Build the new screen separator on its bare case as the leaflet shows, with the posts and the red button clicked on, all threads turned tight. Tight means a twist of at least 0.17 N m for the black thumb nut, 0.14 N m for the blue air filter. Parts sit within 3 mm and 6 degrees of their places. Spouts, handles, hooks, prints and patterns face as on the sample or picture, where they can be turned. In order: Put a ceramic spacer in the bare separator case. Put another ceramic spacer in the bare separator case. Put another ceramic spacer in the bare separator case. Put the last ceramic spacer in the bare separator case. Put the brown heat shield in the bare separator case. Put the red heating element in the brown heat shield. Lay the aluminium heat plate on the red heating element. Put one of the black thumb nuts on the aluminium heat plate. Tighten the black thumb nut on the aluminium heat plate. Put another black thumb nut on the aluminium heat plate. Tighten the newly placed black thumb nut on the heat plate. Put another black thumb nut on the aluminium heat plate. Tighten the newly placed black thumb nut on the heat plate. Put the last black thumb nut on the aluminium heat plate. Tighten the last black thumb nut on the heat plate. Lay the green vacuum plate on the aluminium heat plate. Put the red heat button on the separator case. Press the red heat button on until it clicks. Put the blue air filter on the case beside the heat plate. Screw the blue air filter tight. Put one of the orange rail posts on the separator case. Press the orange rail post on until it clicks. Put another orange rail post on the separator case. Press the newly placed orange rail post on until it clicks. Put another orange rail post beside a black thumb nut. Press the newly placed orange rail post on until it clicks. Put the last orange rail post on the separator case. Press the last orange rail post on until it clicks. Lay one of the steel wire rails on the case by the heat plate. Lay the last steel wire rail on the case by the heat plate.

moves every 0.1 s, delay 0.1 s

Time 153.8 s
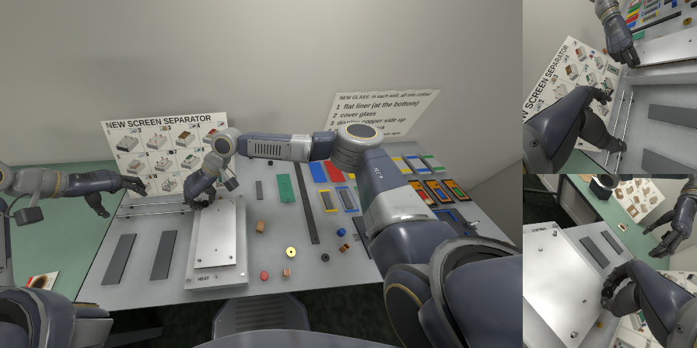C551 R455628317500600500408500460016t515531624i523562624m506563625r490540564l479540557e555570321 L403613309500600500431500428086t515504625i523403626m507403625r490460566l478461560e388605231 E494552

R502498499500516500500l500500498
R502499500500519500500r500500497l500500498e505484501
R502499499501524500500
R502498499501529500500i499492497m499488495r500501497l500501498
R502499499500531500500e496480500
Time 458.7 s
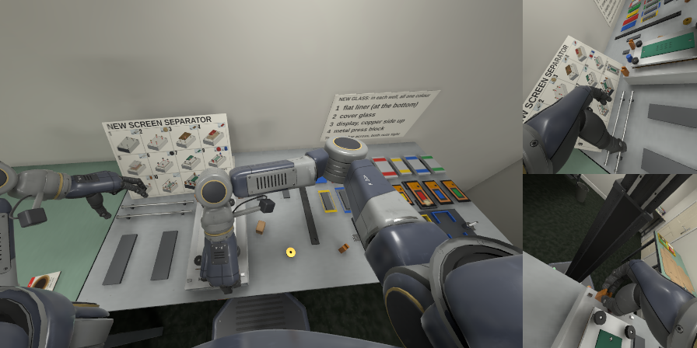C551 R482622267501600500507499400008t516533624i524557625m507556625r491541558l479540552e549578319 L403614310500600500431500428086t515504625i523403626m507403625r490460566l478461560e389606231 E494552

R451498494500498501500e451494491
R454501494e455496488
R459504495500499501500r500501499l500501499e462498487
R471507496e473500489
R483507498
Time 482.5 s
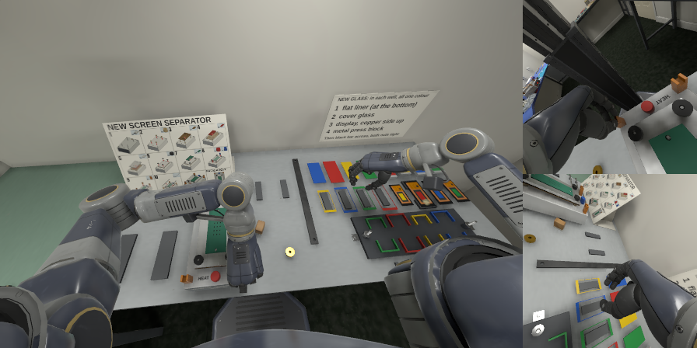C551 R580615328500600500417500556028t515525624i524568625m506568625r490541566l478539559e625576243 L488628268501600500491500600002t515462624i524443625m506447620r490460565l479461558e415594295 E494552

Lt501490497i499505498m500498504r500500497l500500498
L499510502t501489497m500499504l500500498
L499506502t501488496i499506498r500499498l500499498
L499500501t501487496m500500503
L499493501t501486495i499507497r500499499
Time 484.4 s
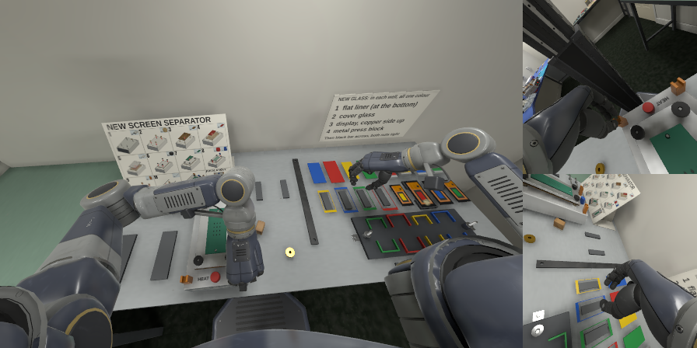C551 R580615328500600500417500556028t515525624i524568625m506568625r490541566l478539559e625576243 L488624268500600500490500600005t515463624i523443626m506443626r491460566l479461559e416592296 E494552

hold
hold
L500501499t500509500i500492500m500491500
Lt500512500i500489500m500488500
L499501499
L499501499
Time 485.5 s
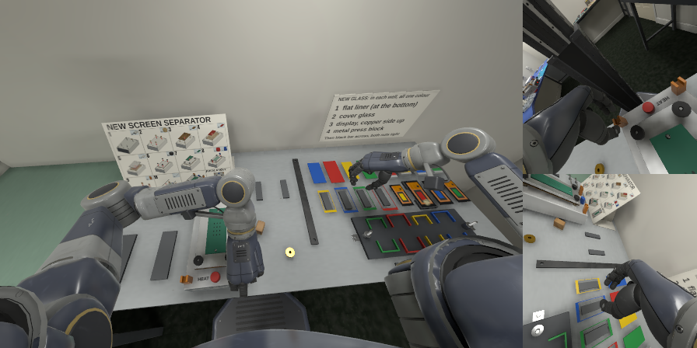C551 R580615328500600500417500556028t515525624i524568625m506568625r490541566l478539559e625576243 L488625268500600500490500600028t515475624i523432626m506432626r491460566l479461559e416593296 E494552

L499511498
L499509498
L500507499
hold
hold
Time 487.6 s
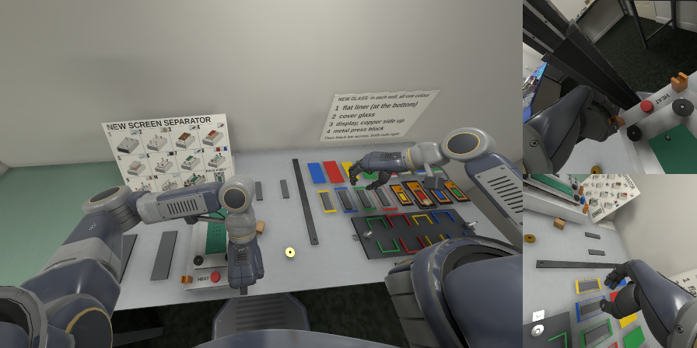C551 R580615328500600500417500556028t515525624i524568625m506568625r490541566l478539559e625576243 L488629267500600500490500600011t515468624i524442626m506442625r490459562l478461556e416595294 E494552

hold
Lt500498500i499502500
L499497499t500501500i500501500m500500499
L499494499t500502500i500498500m500498500
L500492499t500503499i500497499m500497500
L500491499t500504500i500495500m500495501
L499491499t500506500i500490500m500492500r500500502l500500501
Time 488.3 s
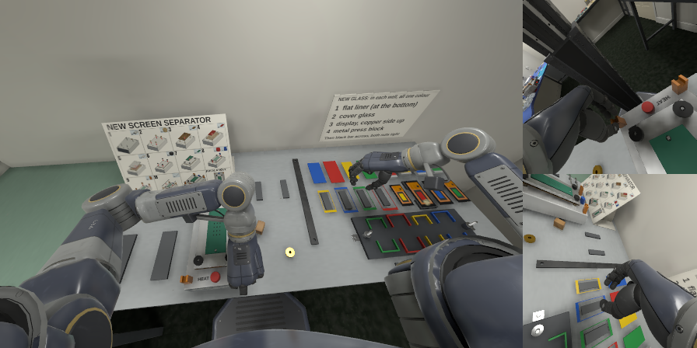C551 R580615328500600500417500556028t515525624i524568625m506568625r490541566l478539559e625576243 L488627267500600500490500600014t515470624i524441626m506440625r490459562l478461556e416594295 E494552

L498494499t500504500i500492500m500493500l500500502
Lt500502500r500500502
Lr500500502l501500502
hold
L500500499
Lr500501501
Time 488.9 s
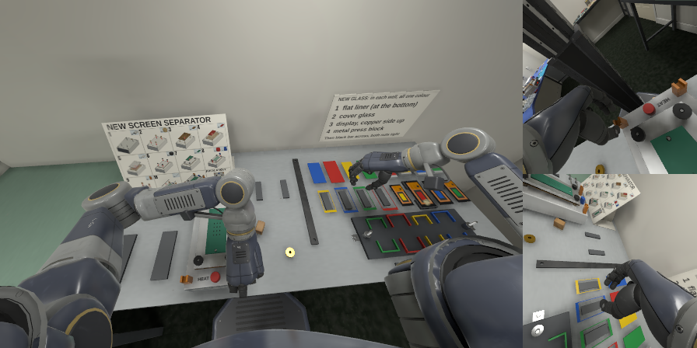C551 R580615328500600500417500556028t515525624i524568625m506568625r490541566l478539559e625576243 L488624267500600500490500600028t515475624i524431625m506432625r490459565l479461559e416593296 E494552

L498499500500499499500t500502500i500498500m500498500
L496498501500497499500
L493498502500494500500
L490497504500490500500e482497491
L486497507500486500500
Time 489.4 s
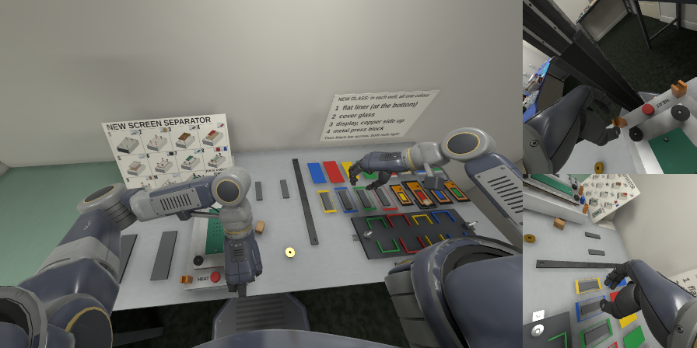C551 R580615328500600500417500556028t515525624i524568625m506568625r490541566l478539559e625576243 L487624268500600500486500599032t515477624i524430626m506430625r490460566l479461559e414594294 E494552

L482497509500483500500
L481498510500482500500
L481499510500482500500
L482499510501482500500
L482499509501482500500
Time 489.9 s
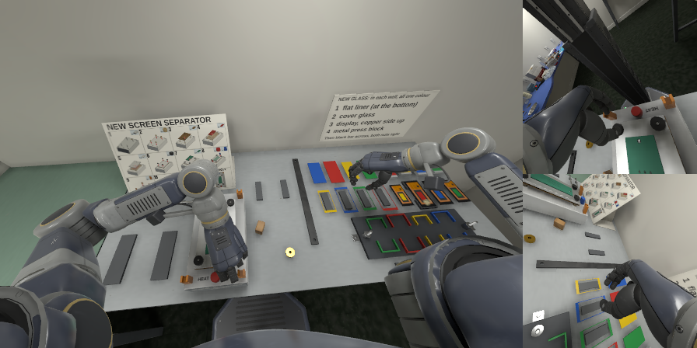C551 R580615328500600500417500556028t515525624i524568625m506568625r490541566l478539559e625576243 L478623273501600499456501590032t515477624i524429626m506430625r490460566l479461559e399595282 E494552

L482500509500482500500
L481500510500481500500e481500470
L481500510500481500500
L481500510500482500500
L481500510500482500500
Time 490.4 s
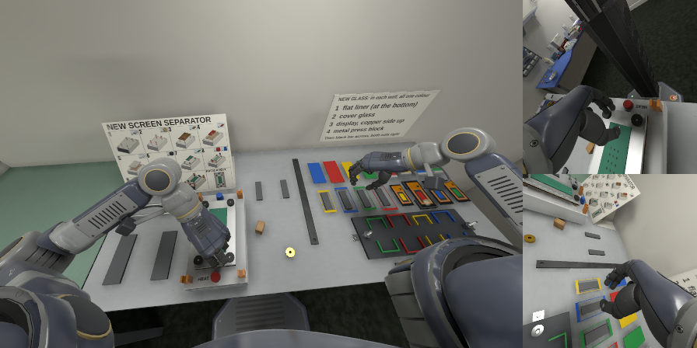C551 R581615328500600500417500556028t515525624i524568625m506568625r490541566l478539559e625576243 L468623279501600500427501569032t515477624i524429626m506430625r490460566l479461559e388596265 E494552

L482500510500482501500
L482500510500482501500
L482500510500482500500
L482500510500481500500e494500473
L482500510500481500500e495499475
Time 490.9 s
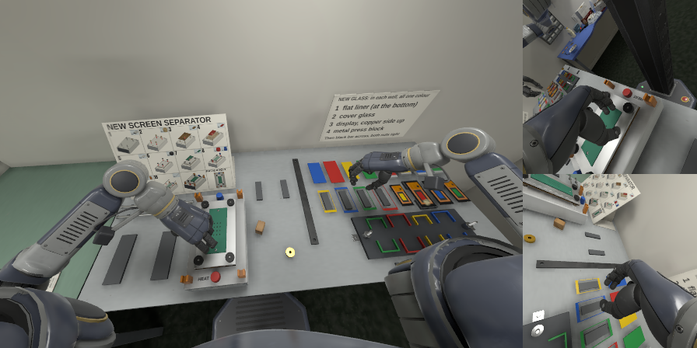C551 R580615328500600500417500556028t515525624i524568625m506568625r490541566l478539559e625576243 L459623285500600500410500543032t515477624i524429626m506430625r490460566l479461559e384598250 E494552

L481500510500482500500
L482501510500482500500
L482503509500482500500
L482504510500482500500
L482505510500482500500
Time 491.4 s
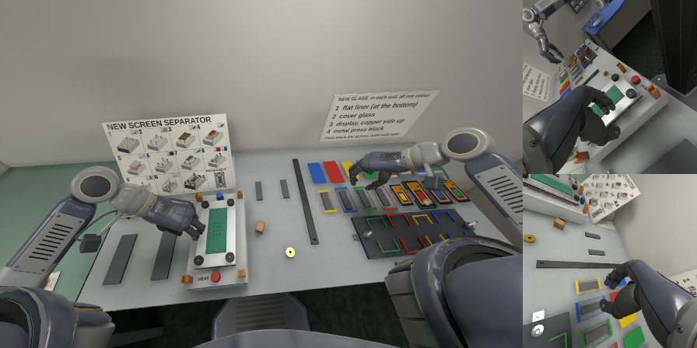C551 R581615328500600500417500556028t515525624i524568625m506568625r490541566l478539559e625576243 L448623291501600500400501505032t515477624i524429626m506430625r490460566l479461559e383599236 E494552

L482507510500481501500
L482507510501481500500e504503481
L482507510501482500500
L481507510500482500500
L482507510500482500500
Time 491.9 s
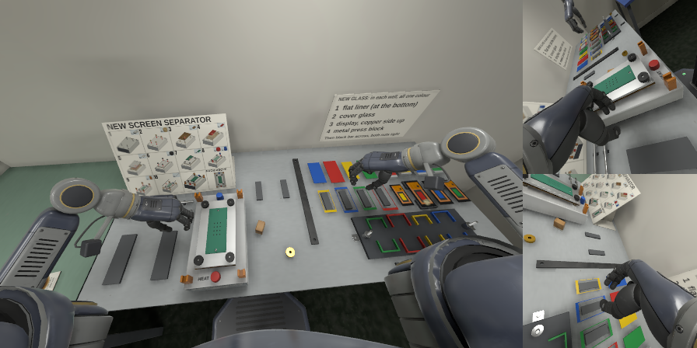C551 R581615328500600500417500556028t515525624i524568625m506568625r490541566l478539559e626576243 L438627297501600500405501470032t515477624i524429626m506430625r490460566l479461559e385602226 E494552

L482507510500482500500
L482507509500481500500
L482506510500481501500
L482506510500482501500
L482507510501482500500
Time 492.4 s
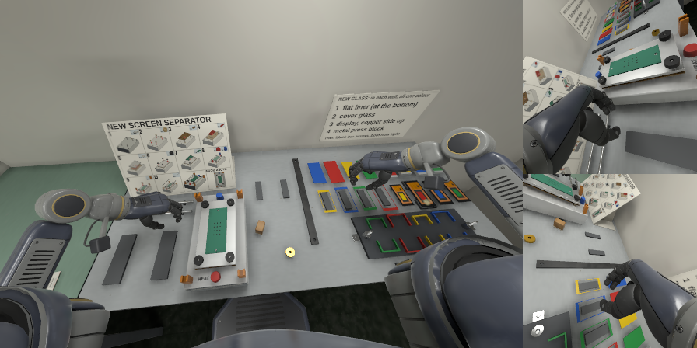C551 R581614328500600500417500556028t515525624i524568625m506568625r490541566l478539559e626576243 L428631303501600500421501439032t515477624i524429626m506430625r490460566l479461559e389605220 E494552

L482507510501482500500e506503492
L482507509500482500500
L483507509500481500500
L483507510500481500500
L482506511500482501500
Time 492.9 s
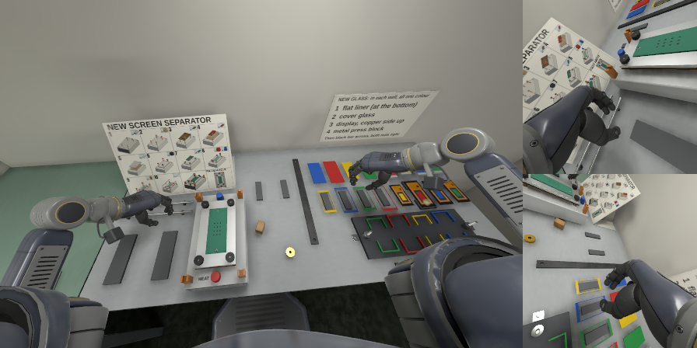C551 R581615328500600500417500556028t515525624i524568625m506568625r490541566l478539559e625576243 L419635309501600500444501417032t515477624i524429626m506430625r490460566l479461559e393608216 E494552

L482506510500482501500
L482506510500482500500
L482507510500482500500
L482507510500481500500
L483507509501482500500
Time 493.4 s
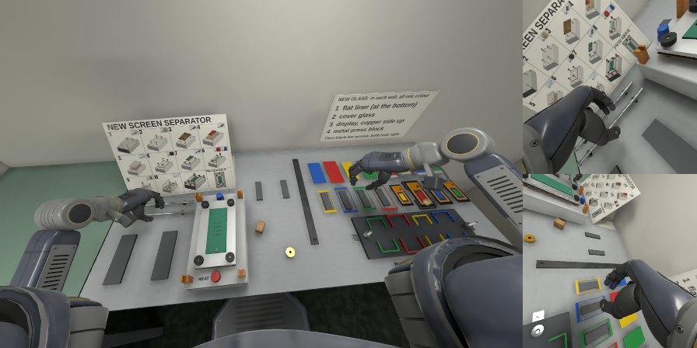C551 R581615328500600500417500556028t515525624i524568625m506568625r490541566l478539559e626576243 L409639316501600500479500402032t515477624i524429626m506430625r490460566l479461559e396612217 E494552

L484509509501484501500e504506504
L487510507500487501500
L491510504500491500500
L495508502500494500500
L498506500
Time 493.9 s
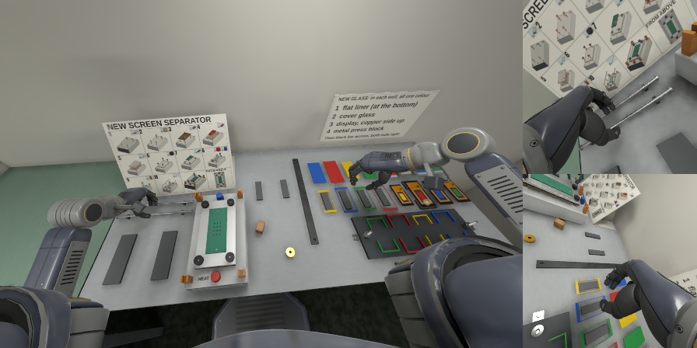C551 R581615328500600500417500556028t515525624i524568625m506568625r490541566l478539559e626576243 L401644320501600500507500400032t515477624i524429626m506430625r490460566l479461559e398615219 E494552

L500504500
hold
hold
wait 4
L501499499
hold
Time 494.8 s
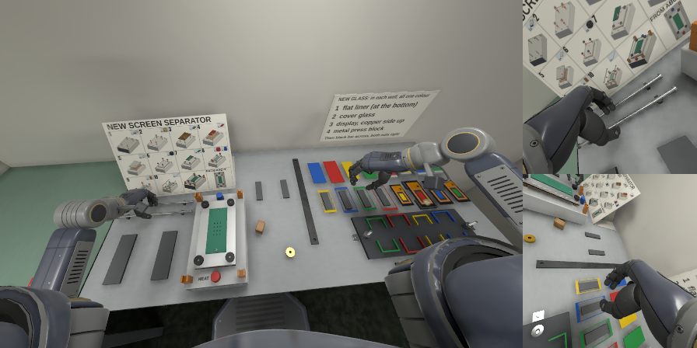C551 R581615328500600500417500556028t515525624i524568625m506568625r490541566l478539559e625576243 L400646321501600500509500400032t515477624i524429626m506430625r490460566l479461559e399616219 E494552

hold
hold
L499504499t500495500i500506500m500505500
L499508498
L499513498t500495500i499506500m500505500
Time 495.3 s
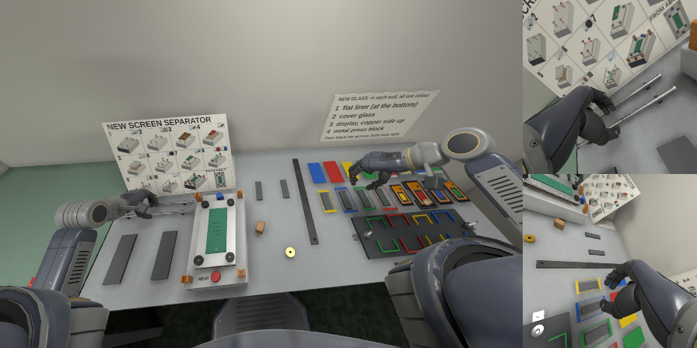C551 R581615328500600500417500556028t515525624i524568625m506568625r490541566l478539559e625576243 L400647320501600500509500400027t515474624i524432626m506432625r490460566l479461559e400616219 E494552

L499515498t500496500i499506500m500505500
L499512499t500496500i500506500m500505500
L500507499t500496500i500506500m500505500
L500503499t500496500i500506500m500505500
Lt500496500i500506500m500505500
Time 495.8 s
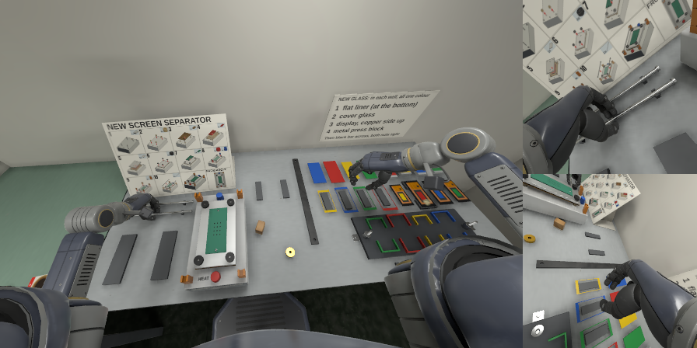C551 R581615328500600500417500556028t515525624i524568625m506568625r490541566l478539559e625576243 L400653320501600500509500400012t515468624i524442626m506440625r490460566l479461559e403618218 E494552

Lt500495500i500507500m500505500
Lt500495500i500501499m500506500
L500500499t500497500m500501500
Lt500495498i499507498m500503498
L500499499t501490496i498510497m499505496r500500497l500500498
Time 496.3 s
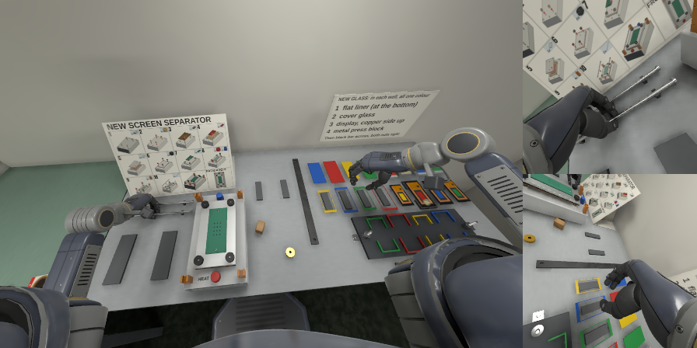C551 R581615328500600500417500556028t515525624i524568625m506568625r490541566l478539559e625576243 L400653320501600500509500400005t515464625i524444626m506444626r490460566l479461559e403618218 E494552

L500495499t501486495i497512497m499508496
L502490498500501500500r500500497l501500497
L506479497500503500500m500506497r500500497
L510469496500506500500i498510496l501499498
L516462495500509500500r500500497l500500498e481484505
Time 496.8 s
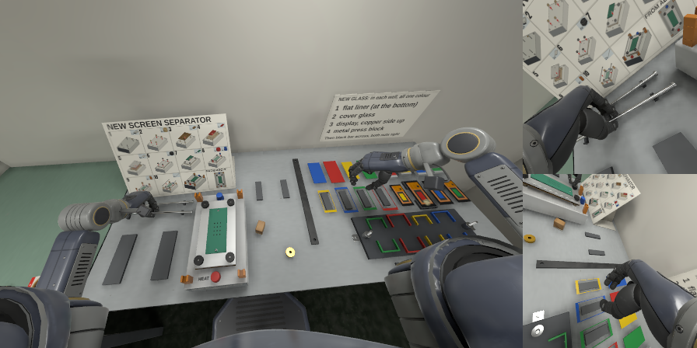C551 R581615328500600500417500556028t515525624i524568625m506568625r490541566l478539559e626576243 L402647320501600500506500400003t515464624i524447627m506446625r490460562l479461556e401617218 E494552

L522460494500512500500e479482507
L527461493500514500500t503485495i498507497r500499497l500500498e481483509
L530465492500516500500e483484510
L533473491500518500500r500499498l500499498
L534481490500519500500
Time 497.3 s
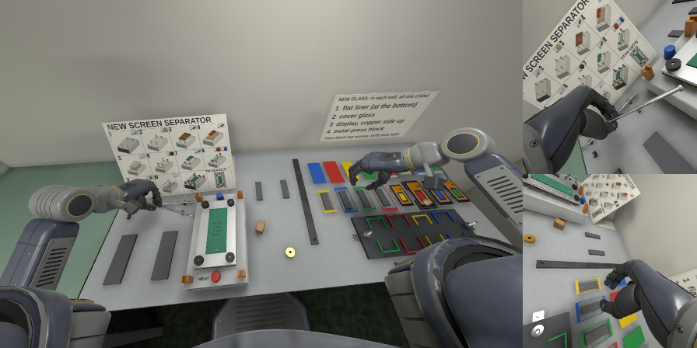C551 R581615328500600500417500556028t515525624i524568625m506568625r490541566l478539559e626576243 L416627316500600500480500402003t514464624i524447626m506445625r490459558l478460553e391609222 E494552

L534488490500519499500
L535494491500519499500r500499499l500499499
L535497491500519500500
L534498490500519500500e495497514
L534499490500518499500t503485495r499499499e496497515
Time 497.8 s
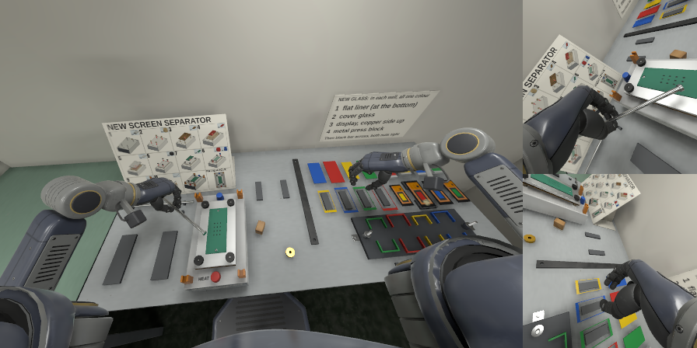C551 R581615328500600500417500556028t515525624i524568625m506568625r490541566l478539559e625576243 L435623311500600500446500416003t514464624i524447626m506445625r490458557l478459551e388606228 E494552

L534499491500518499500e497498517
L534499491500518500500
L534499491500518500500
L534498490500519499500
L534498490500519499500
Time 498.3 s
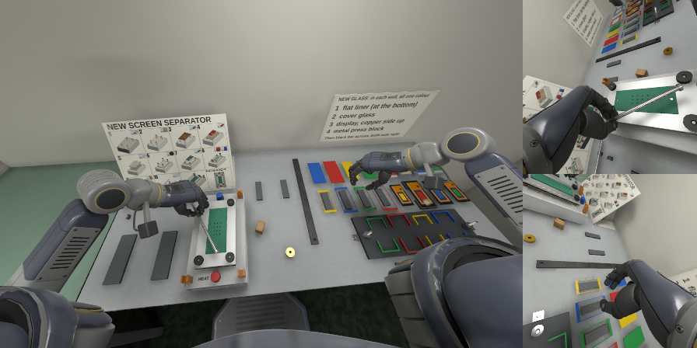C551 R581615328500600500417500556028t515525624i524568625m506568625r490541566l478539559e625576243 L454622307500600500421500439003t515464624i524447626m506445625r489458556l478458551e386604239 E494552

L534498491500518500500
L534499491500518500500
L535499490500519499500e506494534
L534499490500518499500
L531500491500517500500
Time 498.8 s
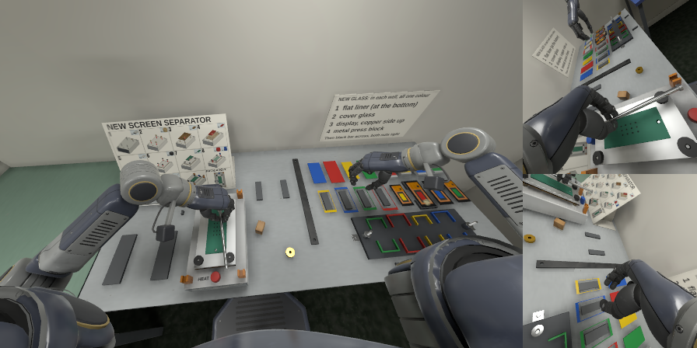C551 R580615328500600500417500556028t515525624i524568625m506568625r490541566l478539559e625576243 L473622302500600499404500471003t515464624i524447626m506445625r489458556l478458551e389602256 E494552

L527502492500515500500
L521505494500511499500
L514506495500507499500t504485494r500499500
L506506497501504500500
L501504499
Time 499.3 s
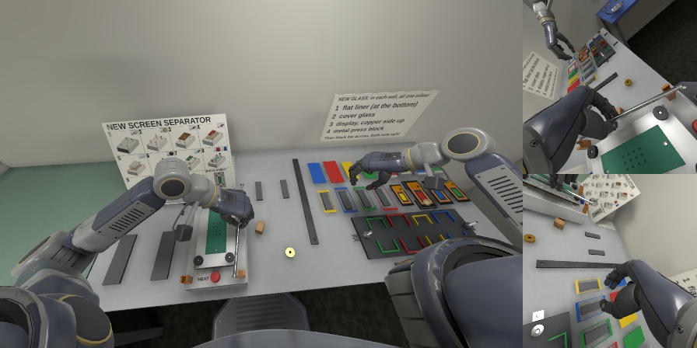C551 R580615328500600500417500556028t515525624i524568625m506568625r490541566l478539559e625576243 L485624299500600499400500492003t515464624i524447626m506445625r490457556l478458551e394602269 E494552

L499502499
hold
hold
hold
L500499500498497499500
L499499500496494499500
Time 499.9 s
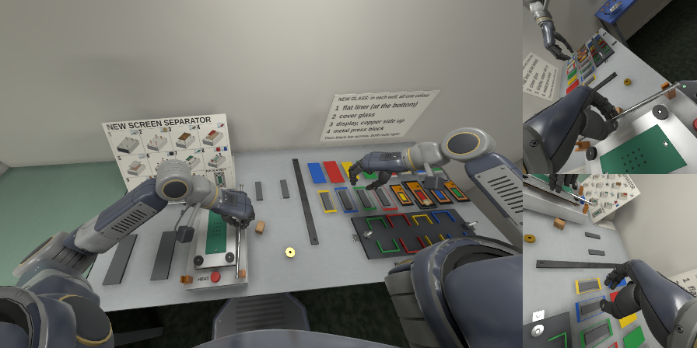C551 R580615328500600500417500556028t515525624i524568625m506568625r490541566l478539559e625576243 L485625299500600500400500493003t515464624i524446626m506445625r490457556l478458551e395603269 E494552

L499500500497495500500
L499501500499497500500
L500501499
hold
L499499498500500500500
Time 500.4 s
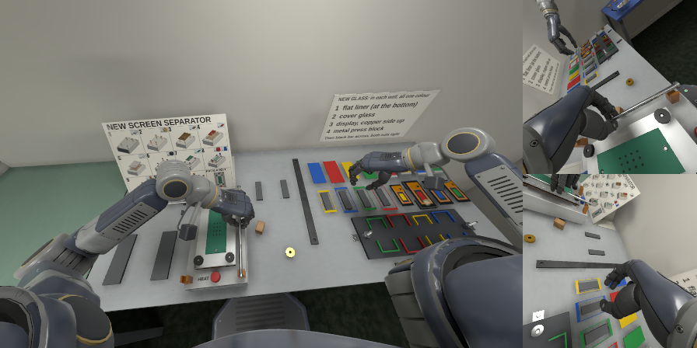C551 R580615328500600500417500556028t515525624i524568625m506568625r490541566l478539559e625576243 L485626299501600496401500486003t515464624i524446626m506445625r490457556l478458551e395603268 E494552

L499499499
hold
hold
L499501499
L499504499
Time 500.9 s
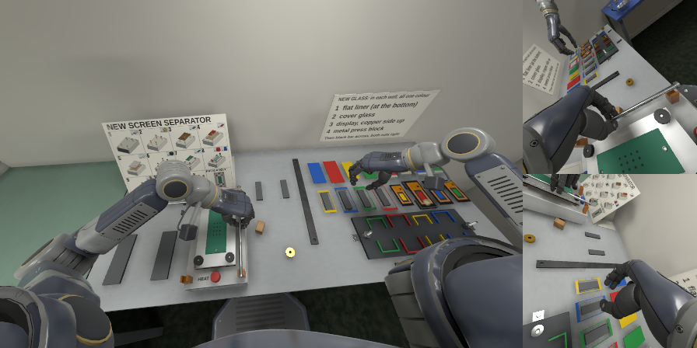C551 R580615328500600500417500556028t515525624i524568625m506568625r490541566l478539559e625576243 L485626299501600496401500486003t515464624i524446626m506445625r490457556l478458551e395603268 E494552

L499506499
L499507499
L499508499
L499507499
L500504499
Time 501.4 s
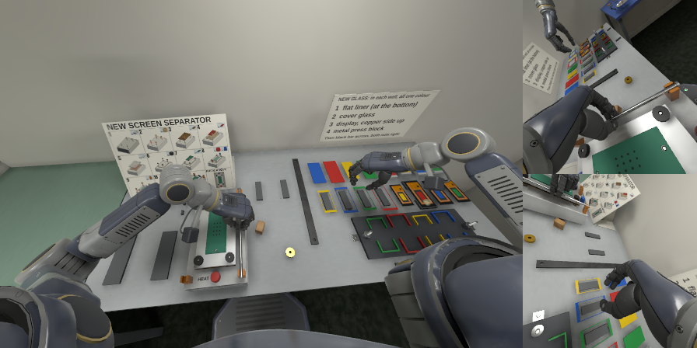C551 R580615328500600500417500556028t515525624i524568625m506568625r490541566l478539559e625576243 L485630299501600496401500486003t515464624i524446626m506445625r490457556l478458551e395605266 E494552

hold
hold
L499500499t502489497i499506498m499505498
L499499499t501496499i500502499m500502499
Lt500501500i500499500m500499500
Lt500502500i499498500m500498500
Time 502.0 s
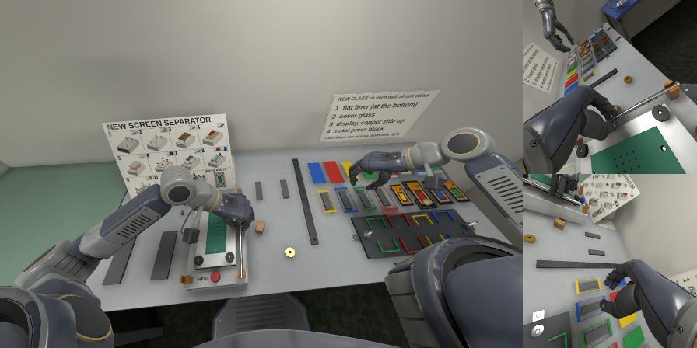C551 R580615328500600500417500556028t515525624i524568625m506568625r490541566l478539559e625576243 L485630299501600496401500486004t515464624i525446626m506445625r490457556l478458551e395606266 E494552

L499497499t500503500i500497500m500497500
L499493499t500504500i500496500m500496500
L496488500500498500500t500513500i499485499m500488500r500502503l500501501
L491485502500496500500t500510500m500488500r500501503l501502505e493491501
L483486505500492500500t500506500r500502506l500501504
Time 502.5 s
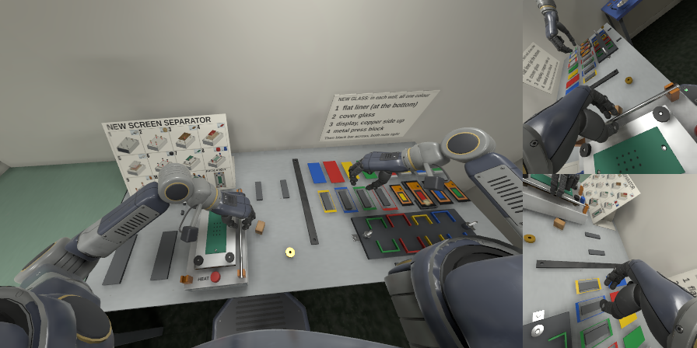C551 R580615328500600500417500556028t515525624i524568625m506568625r490541566l478539559e625576243 L485628300501600496401500485017t515470624i524439626m506438625r490457557l478459552e395605266 E494552

L476488507500488500500i500497500r500500504l501501503
L470493509500485500500r500500502l500500502
L466497511500483501500r500500502
L464499512501483501500r500500502l501500502
L464500512501483500500r500500502l501500502
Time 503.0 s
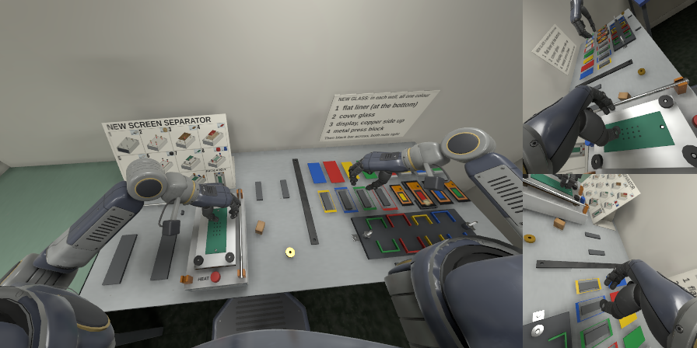C551 R581615328500600500417500556028t515525624i524568625m506568625r490541566l478539559e625576243 L471623304501600496408500462032t515476624i524429625m506430625r490459562l478460557e389603257 E494552

L465500512500482500500r500500502e493500474
L465500512500482501500l500500501
L464501512501482501500r500501501
L464502512501482501500r500501501l500501501
L464506512500482501500
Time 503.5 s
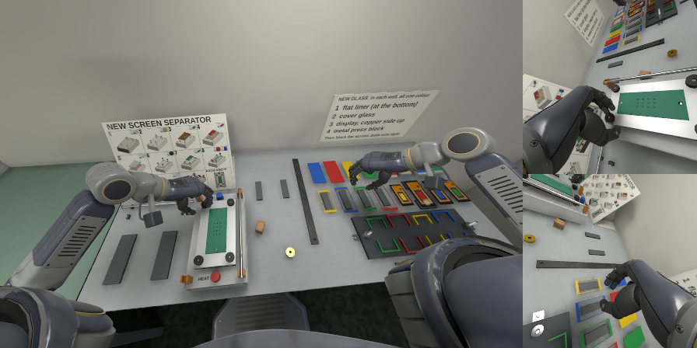C551 R580615328500600500417500556028t515525624i524568625m506568625r490541566l478539559e625576243 L452623312502600497426500433032t515476624i524429625m506430625r490459565l478461559e386604242 E494552

L464509512500482501500
L464512512501482501500l501500500e503504482
L465514512501482501500
L465515511500482501500
L465514512500482501500
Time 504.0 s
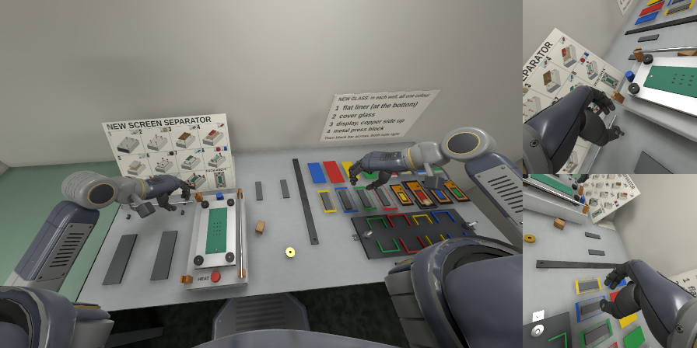C551 R581615328500600500417500556028t515525624i524568625m506568625r490541566l478539559e626576243 L432628319502600499453499412032t515476624i524429625m506430625r490460566l479461560e388607232 E494552

L465514512501482501500
L465514512501482501500
L465514511500483501500e503503498
L465514511500483501500e502502500
L468515511500484501500e504504501
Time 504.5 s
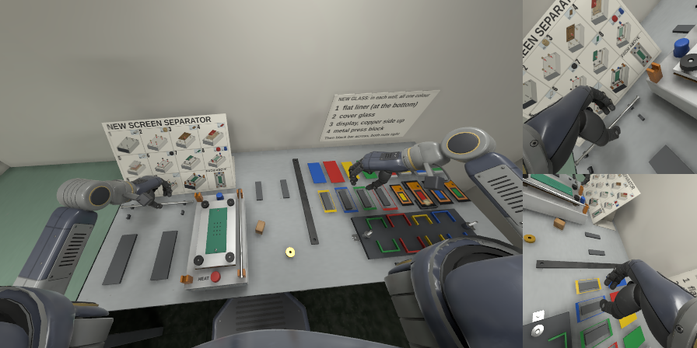C551 R581615328500600500417500556028t515525624i524568625m506568625r490541566l478539559e625576243 L413636326501600499485499401032t515476624i524429625m506430625r490460566l479461560e391610229 E494552

L473515510501486501500e505505502
L480514506501490501500
L487512503500493501500
L494508501
R500499499 L499505500
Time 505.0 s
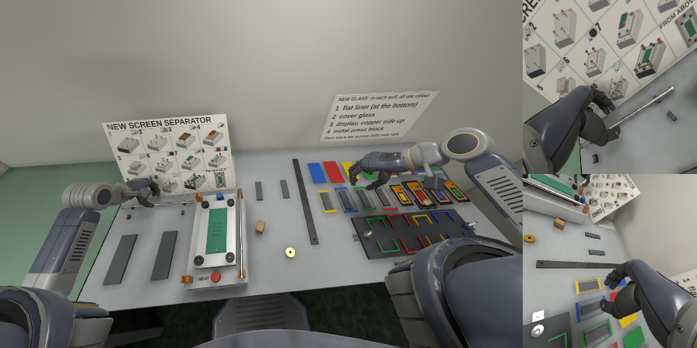C551 R581615328500600500417500556028t515525624i524568625m506568625r490541566l478539559e626576243 L399645330500600499508499400032t515476624i524429625m506430625r490460566l479461560e393612229 E494552

hold
hold
hold
L500503499t500496500i500505500m500505500
L500508499501500500500
L500513499i500505500m500505500
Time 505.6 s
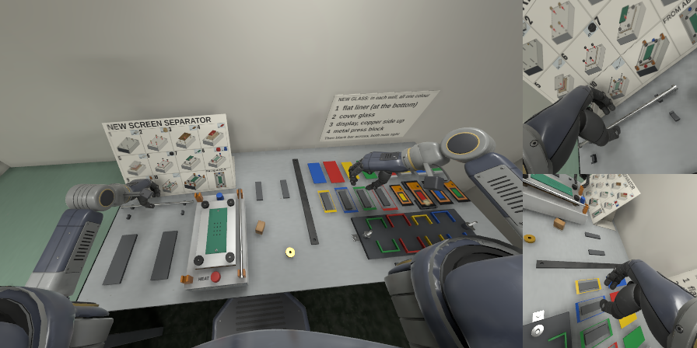C551 R581615328500600500417500556028t515525624i524568625m506568625r490541566l478539559e626576243 L399646331500600499509499400032t515476624i524429625m506430625r490460566l479461560e394613229 E494552

L501515499t500497500i500505500m500505500
L500512499t500497500i500505500m500505500
L500507499t500497500i500506500m500505500
L500503499t500497500i500506500m500505500
Lt500497500i500506500m500505500
